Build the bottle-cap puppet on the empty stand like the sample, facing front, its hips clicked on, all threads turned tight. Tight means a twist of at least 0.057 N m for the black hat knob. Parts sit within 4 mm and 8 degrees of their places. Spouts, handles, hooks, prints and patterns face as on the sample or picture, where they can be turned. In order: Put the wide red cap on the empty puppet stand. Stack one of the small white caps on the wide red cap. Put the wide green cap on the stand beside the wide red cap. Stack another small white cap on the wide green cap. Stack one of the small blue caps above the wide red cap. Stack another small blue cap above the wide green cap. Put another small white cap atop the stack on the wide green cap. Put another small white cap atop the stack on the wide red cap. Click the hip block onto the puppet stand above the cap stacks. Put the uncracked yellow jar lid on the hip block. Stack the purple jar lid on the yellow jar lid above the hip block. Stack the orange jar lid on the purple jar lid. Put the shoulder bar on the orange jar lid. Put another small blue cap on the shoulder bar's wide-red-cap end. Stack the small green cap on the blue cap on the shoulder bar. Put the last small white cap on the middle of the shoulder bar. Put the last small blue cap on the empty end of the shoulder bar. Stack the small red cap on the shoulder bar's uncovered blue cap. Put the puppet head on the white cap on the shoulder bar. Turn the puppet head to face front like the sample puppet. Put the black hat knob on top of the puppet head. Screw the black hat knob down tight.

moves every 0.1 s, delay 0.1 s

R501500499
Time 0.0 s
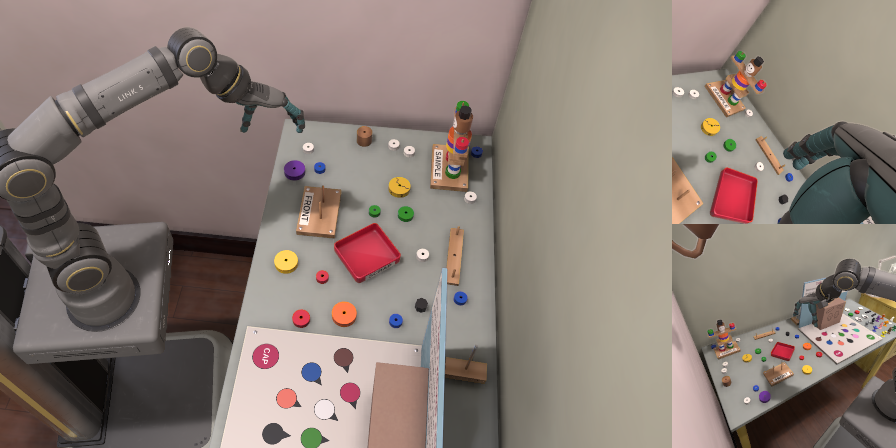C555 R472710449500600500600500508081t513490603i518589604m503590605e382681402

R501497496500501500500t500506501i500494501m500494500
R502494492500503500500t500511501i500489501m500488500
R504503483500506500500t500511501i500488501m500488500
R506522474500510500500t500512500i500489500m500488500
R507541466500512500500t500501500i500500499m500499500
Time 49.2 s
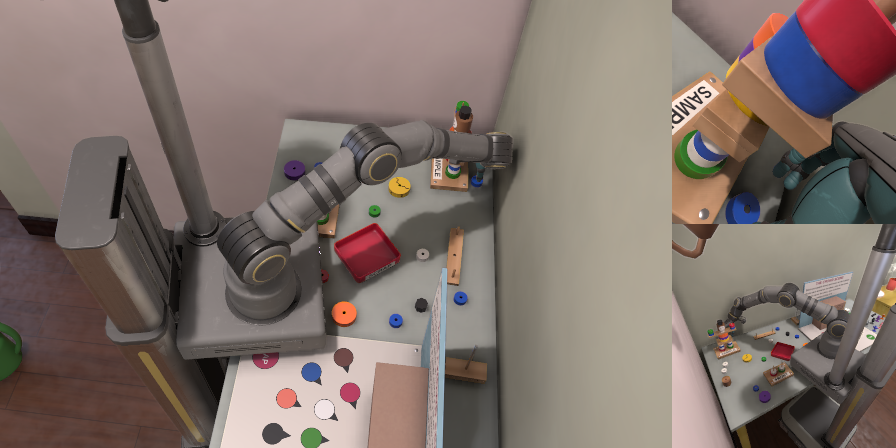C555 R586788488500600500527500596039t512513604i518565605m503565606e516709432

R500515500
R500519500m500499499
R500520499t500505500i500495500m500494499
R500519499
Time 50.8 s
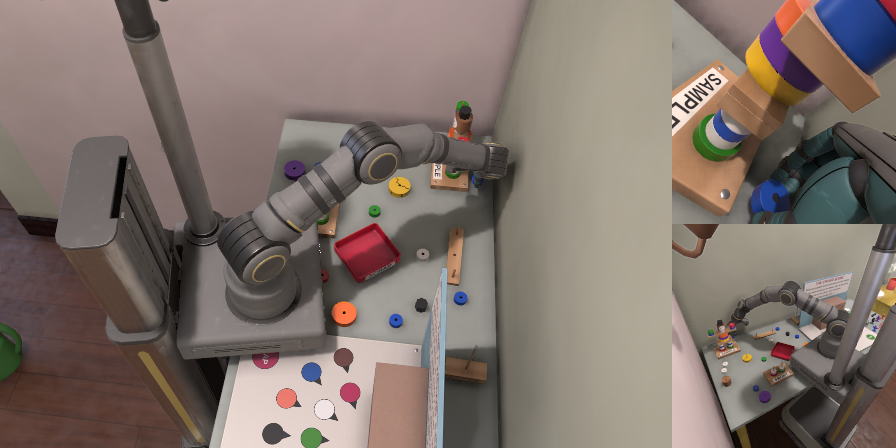C555 R584790482500600500533499594023t512520605i517557605m503556605e516707431

R473491456500521501500t501506499i500496500m500497500e478455477
R468493465499523501500t501507498m500497499e474460481
R465492476499523501500e472464485
R462491485499523500500i500495499e471469487
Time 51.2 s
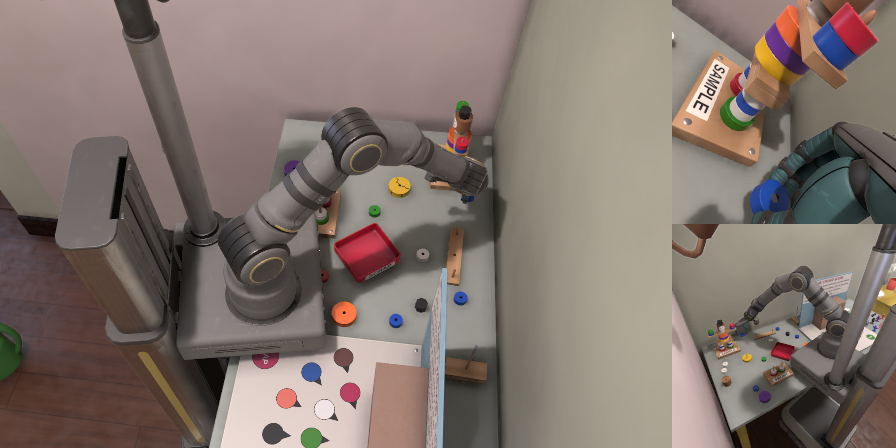C555 R575787468500600501556499583022t513521604i517557606m503555605e509690422

R460490491500523500500
R459488494500522500500e468475491
R458485496499522501500e459477501
R456482498499522501500e449479510
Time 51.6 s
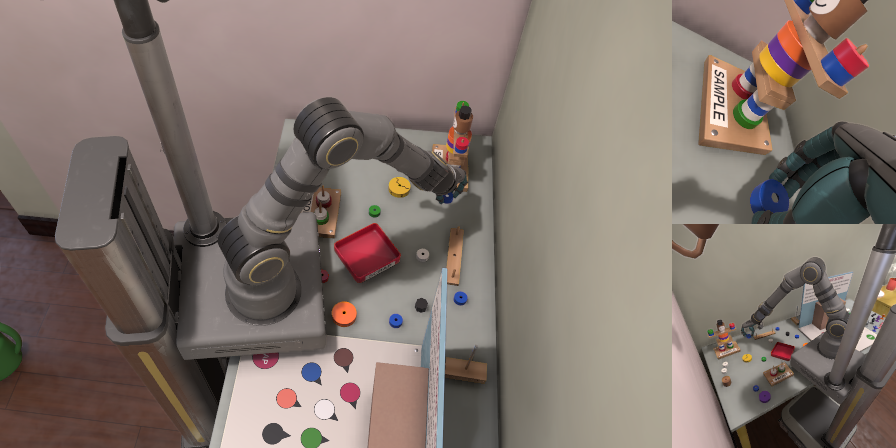C555 R563783465501600501575499567022t513521604i517556606m503555605e499680417

R454478500500523501500e445481508
R452475501500523500500
R448476503500523501500
R443479504500523500500
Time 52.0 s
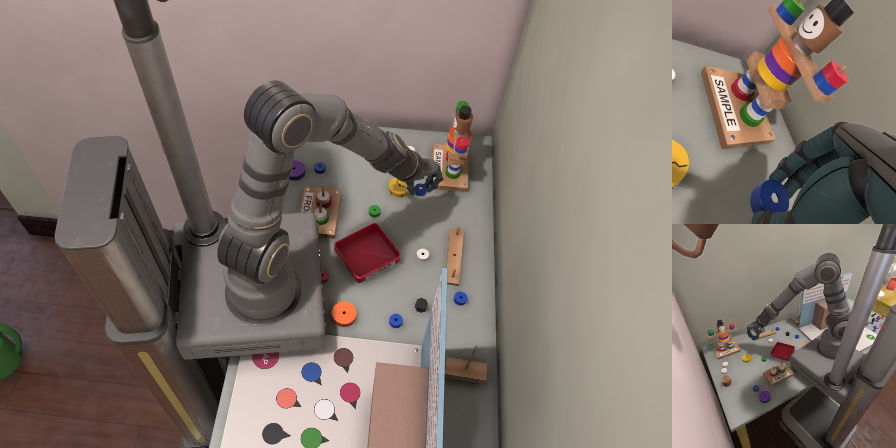C555 R546775465500600500591500541022t513521604i517556606m503555605e481673419

R438483506500522500500
R435486507500521500500
R434489508500520500500
R434492509500519500500
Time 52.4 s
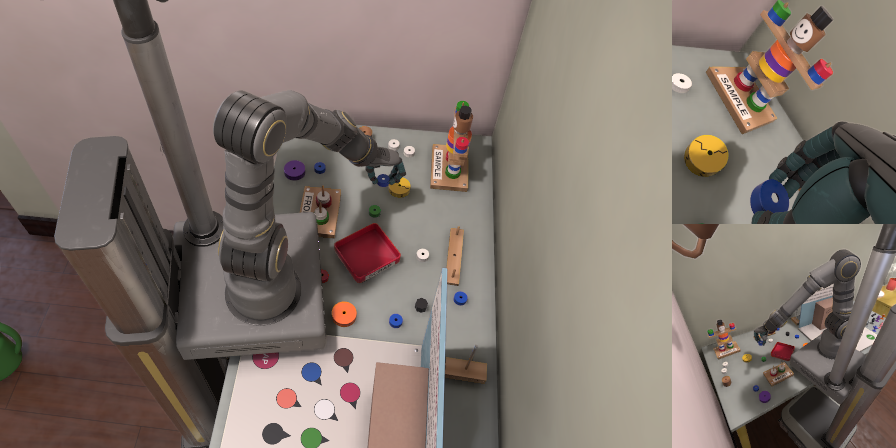C555 R527769466500600500598500519022t513521604i517556606m503555605e471669410

R435495509500518500500
R436498510500516501500
R445504508500514501500
R461511507500510501500
